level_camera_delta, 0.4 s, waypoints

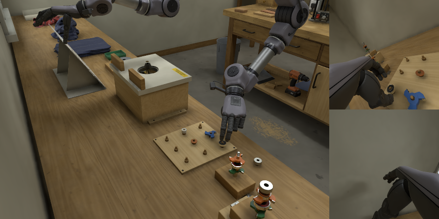R -437 274 1010, -57 80 -18, -82 -56 11, 96, tips 15 -12 123, 26 105 124, 5 106 125, -16 106 122, -40 102 103. L 191 566 733, -15 95 -29, 16 31 94, 45, tips 15 -16 124, 23 -76 125, 5 -77 126, -11 -40 66, -27 -38 59. Base. Camera 1463, -1 53 85, 100 3 0

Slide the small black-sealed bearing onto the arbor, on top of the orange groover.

R500500500 L499505497507499496493t500495500i500505500m500506500r500500500l500500500 B500500500
